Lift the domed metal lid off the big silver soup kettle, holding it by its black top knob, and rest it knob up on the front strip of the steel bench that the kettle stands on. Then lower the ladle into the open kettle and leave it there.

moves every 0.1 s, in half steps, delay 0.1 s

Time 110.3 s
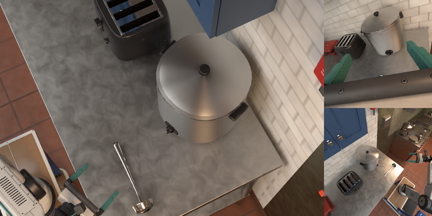C569 R444896342557532576575518436110

hold
R509502512498500500500
R522506529496498502500
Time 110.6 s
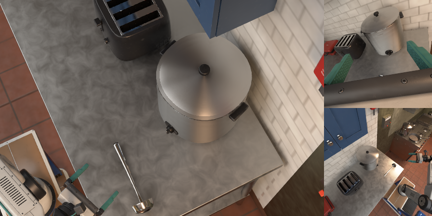C569 R444896343557532575574518436110

R537510550494498502500
R550514565490498503470
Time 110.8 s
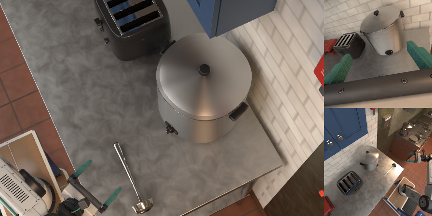C569 R447897347556534575575518436110

R556516577488496503500
R560518581488496503500
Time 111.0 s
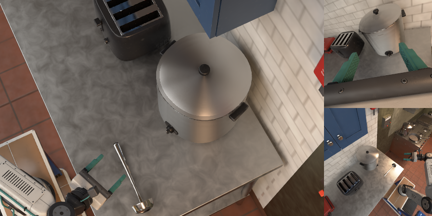C569 R453899355555538575576516436080

R560518581488496503500
R560516581488496503500
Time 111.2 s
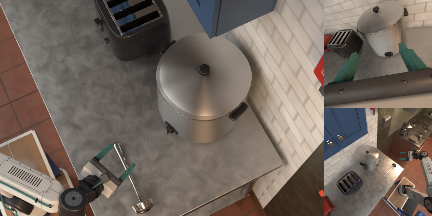C569 R460901364553542574577514437080

R560518581488498503500
R560518581490498503500
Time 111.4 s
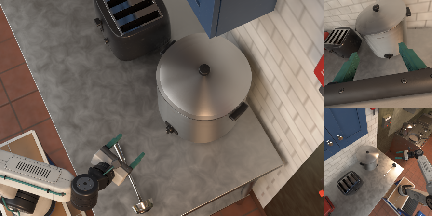C569 R466903373551546573577512438080

R560516583490496503500
R562518583488496505500
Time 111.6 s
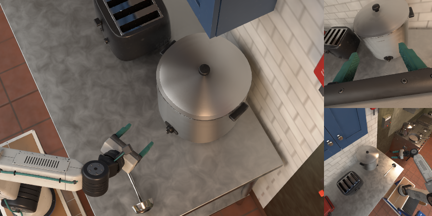C569 R473905382550549571578510438080

R560516581488496503500
R560518581488496503500
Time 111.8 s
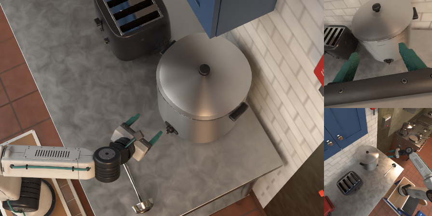C569 R480907391548554569579509439080

R560518581488496503500
R562518581490496503500
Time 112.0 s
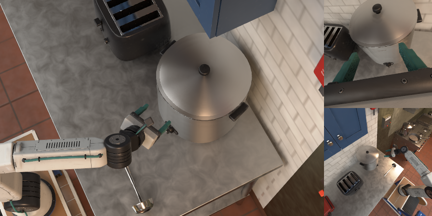C569 R486909400546558568580507440080

R562516581490496503500
R562518583488498503500
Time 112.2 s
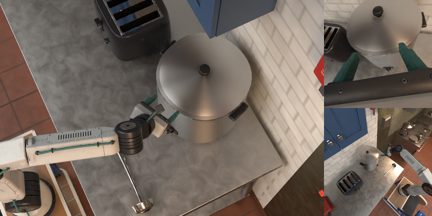C569 R493911409544561566581505441080

R562518583488498503500
R560516581490496503500
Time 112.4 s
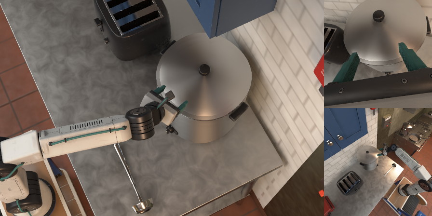C569 R500913419543565563581503442080

R560516579490496505500
R558516575490496503500
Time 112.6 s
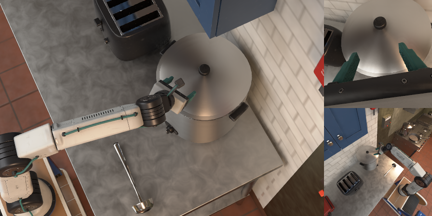C569 R506915428541568561582502443080

R547514564492496502500
R534510546494498502500
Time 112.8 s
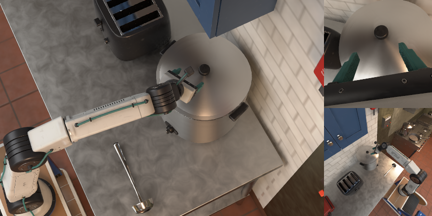C569 R513916436539571559583501444080

R519504527
R509502510
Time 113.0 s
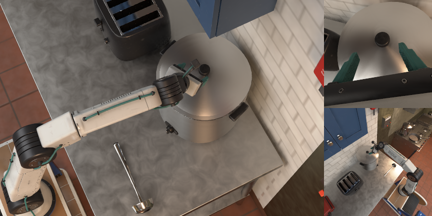C569 R516917440538572558583500445080

hold
R500500500
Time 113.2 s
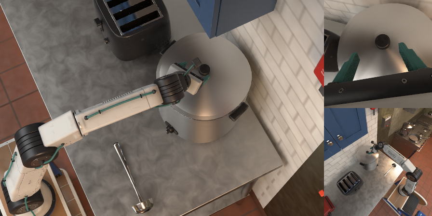C569 R516917441538572558583500444080

hold
hold
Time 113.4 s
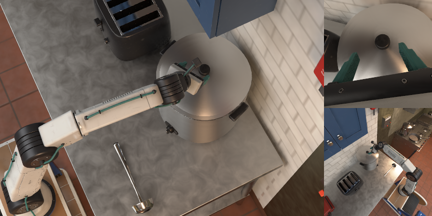C569 R516917441538572558583500444080

R508514506
R517528513
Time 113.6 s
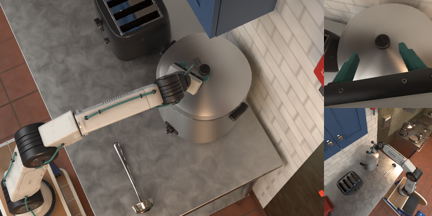C569 R516918441538572558583500444080

R525544523
R527548527
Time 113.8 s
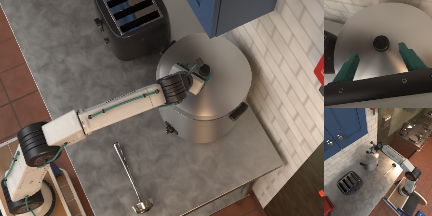C569 R519921443538572558583500444080

R527548527
R519536523500500500460
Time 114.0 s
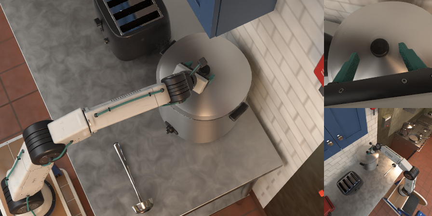C569 R522927446538572558583500445080

R515528519500500500460
R511520515500500500460
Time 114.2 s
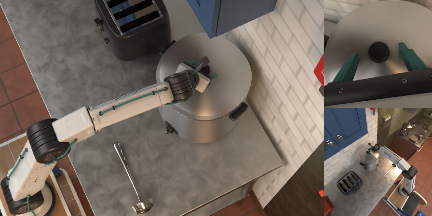C569 R524931448538572558583500445080

R507510510500500498460
R502502504500500498460
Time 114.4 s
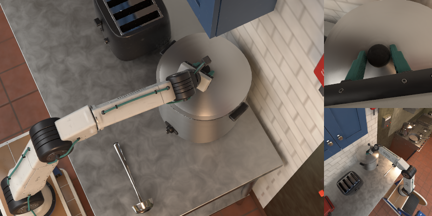C569 R525933450538572558583500445042

R500502500500500500490
R500502500500500500490
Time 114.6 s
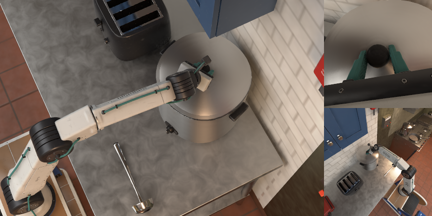C569 R525933450538572558583500445043

R500502500500500500490
hold
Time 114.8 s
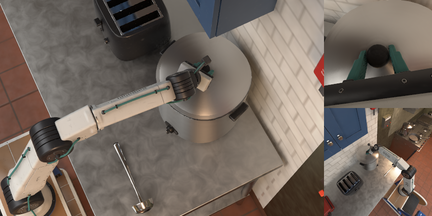C569 R525933450538572558583500445043

hold
hold
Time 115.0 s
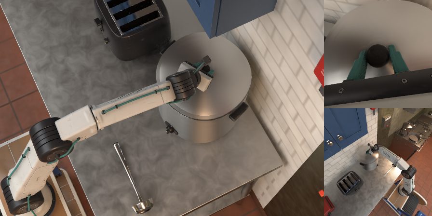C569 R525933450538572558583500445043

hold
hold
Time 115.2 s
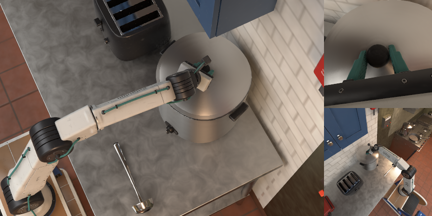C569 R525933450538572558583500445043

hold
R500484500
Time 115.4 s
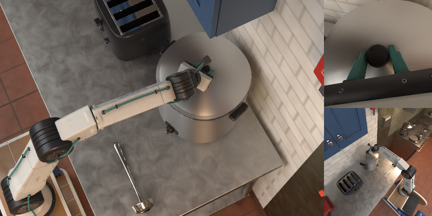C569 R525933450538572558583500445043

R498464500
R486440501
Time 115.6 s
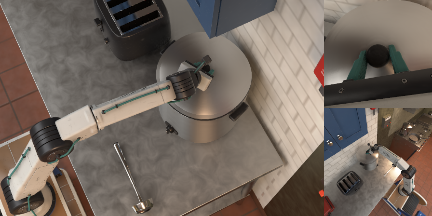C569 R525931450538572558583500445043

R474434501
R466448502
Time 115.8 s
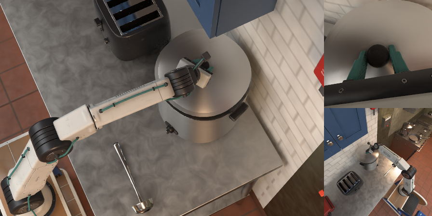C569 R523925450538572558583500445043

R466470502
R478488501
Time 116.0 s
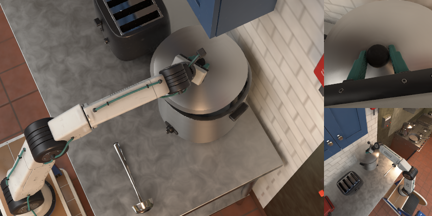C569 R520920450538572558583500445043

hold
hold
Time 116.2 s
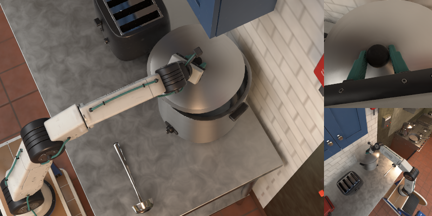C569 R518919451538572558583500445043

hold
R474500499500496500500
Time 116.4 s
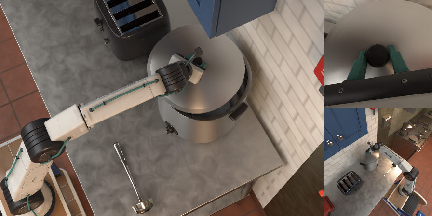C569 R518919451538572558583500445043

R446500503500492500500
R418496504500488500500
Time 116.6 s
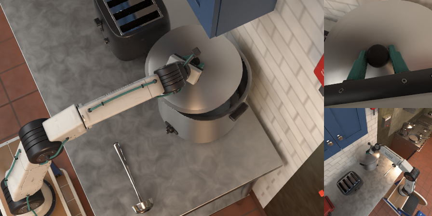C569 R514920451537572559585500447043

R402496505500484500500
R392492506500484500500
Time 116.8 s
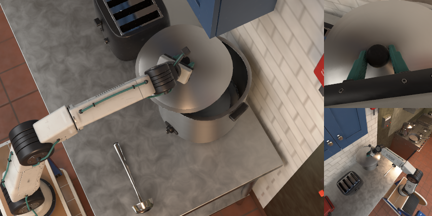C569 R505920451534572560587500451043

R392492506500484500500
R390492508500484500500
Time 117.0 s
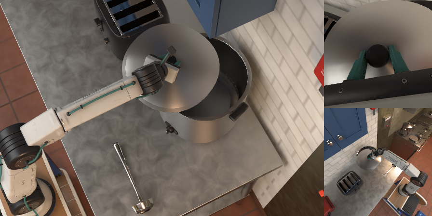C569 R493919452530572562590500456043

R390492506500484500500
R388496506500484502500
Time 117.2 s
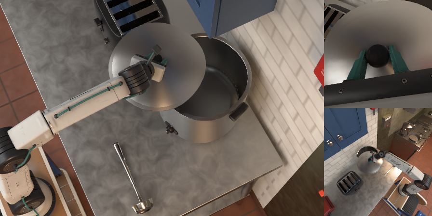C569 R481919453527572564592499462043

R388500504500482502500
R390506506500482500500
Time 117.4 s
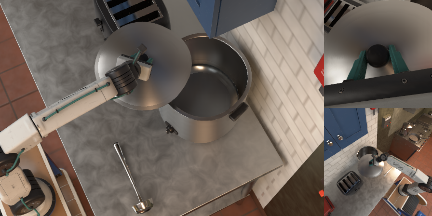C569 R468919453523572566595500467043

R390510506500482500500
R392520504500480500500
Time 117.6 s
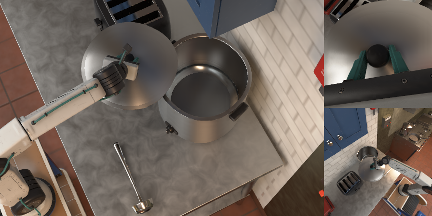C569 R456920454518572567597500474043

R396530501500480500500
R402544503500480502500
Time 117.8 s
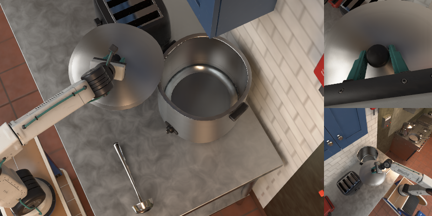C569 R444923454513572568598499481043

R408558503498480502500
R420570502498482500500
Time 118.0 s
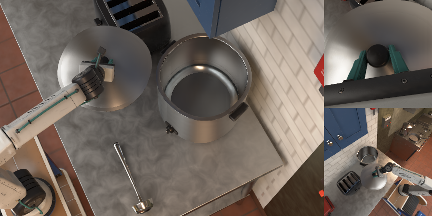C569 R434928455508572569599500489043

R430580502500484500500
R442588503500486502500
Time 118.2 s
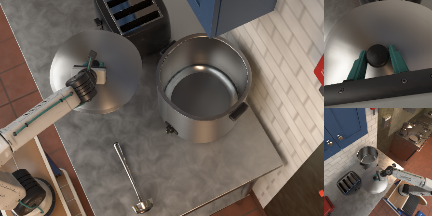C569 R425937455504572569600499495043

R452594503500488500500
R460598502500492500500
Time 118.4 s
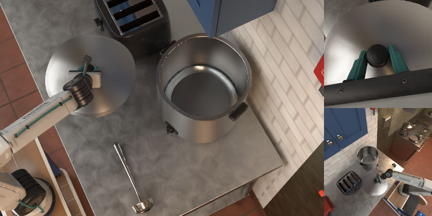C569 R419947455500572569600500500043

R466600502500494502500
R474600503
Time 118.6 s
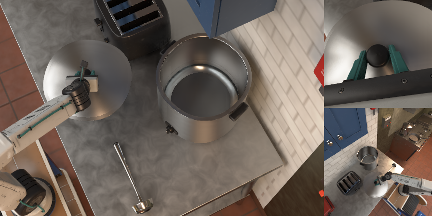C569 R415958456498572570600500503043

R478602505
R480602505
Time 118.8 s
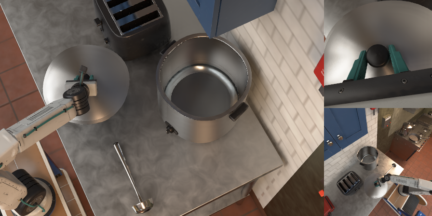C569 R413970456497572570600500504043

R482602505498502500500
R484600505
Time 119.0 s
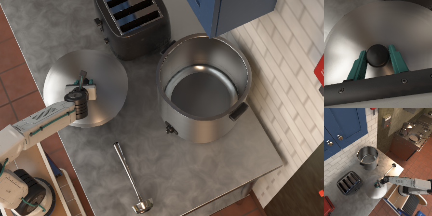C569 R410982457497572569600500504043

R488598505500504500500
R492580504500504500500
